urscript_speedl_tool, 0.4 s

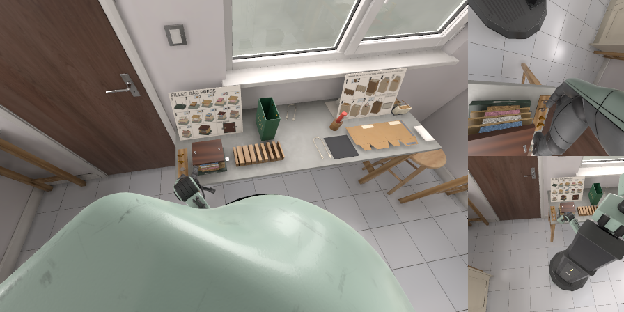R -207 785 355, 1 46 89, -52 76 -39, 41, tips 20 15 143, 20 99 147, 8 52 90, -13 48 79. Base. Head 34 60. Camera 1661, 0 86 50, 100 0 0

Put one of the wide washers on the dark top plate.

speedl(in_tool([-0.089, 0.068, 0.025, -0.46, 0.63, 0.75]), a=5)
rq_move(206)
set_thumb([0.004, 0.026, -0.019])
set_index([0.007, -0.034, -0.030])
set_middle([0.000, 0.000, 0.000])
set_ring([0.000, 0.000, 0.000])
set_base([0.000, 0.000, 0.000])
set_head([0.00, 0.00])
